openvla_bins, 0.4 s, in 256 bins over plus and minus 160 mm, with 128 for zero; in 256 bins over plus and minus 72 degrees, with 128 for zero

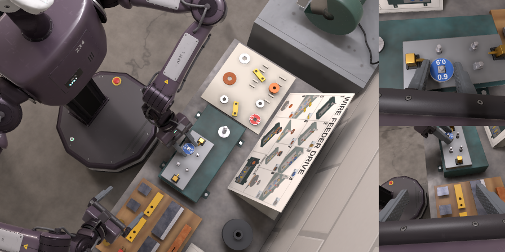R -193 229 1178, 45 -39 80, 78 61 -15, 110. L -3 75 1346, 48 64 59, -71 68 -16, 39. Base. Camera 1401, 0 -23 -97

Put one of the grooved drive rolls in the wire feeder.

128 128 128 128 128 128 255 129 128 128 128 128 128 125 128 128 128
